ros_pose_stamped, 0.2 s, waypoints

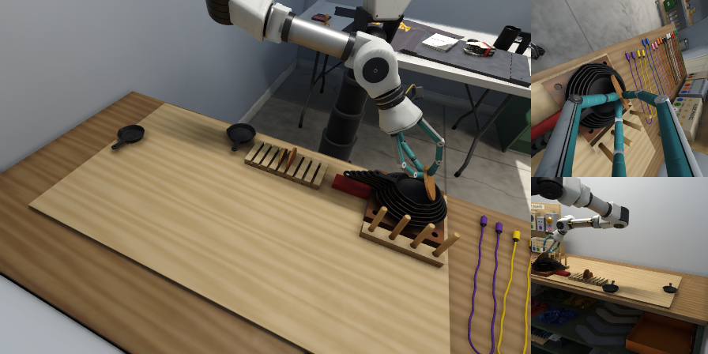R 559 -108 150, 39 54 -75, 92 -15 37, 1, tips 0 -6 198, 9 6 199, -5 1 198. Base. Camera 916 -596 596, -66 18 -73, 20 98 6
pose: {position: {x: 0.5589, y: -0.1077, z: 0.1496}, orientation: {x: -0.672, y: -0.648, z: -0.351, w: 0.064}}
gripper: {position: 0.0011}
thumb: {thumb_x: 0.0000, thumb_y: -0.0059, thumb_z: 0.1978}
index: {index_x: 0.0085, index_y: 0.0057, index_z: 0.1995}
middle: {middle_x: -0.0047, middle_y: 0.0008, middle_z: 0.1982}
base: {forward: 0.0000, left: 0.0000, turn_left: 0.000}

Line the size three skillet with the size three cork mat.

pose: {position: {x: 0.5585, y: -0.1073, z: 0.1415}, orientation: {x: -0.669, y: -0.652, z: -0.352, w: 0.062}}
gripper: {position: 0.0134}
thumb: {thumb_x: 0.0000, thumb_y: 0.0078, thumb_z: 0.1922}
index: {index_x: -0.0139, index_y: -0.0080, index_z: 0.1888}
middle: {middle_x: 0.0146, middle_y: -0.0079, middle_z: 0.1894}
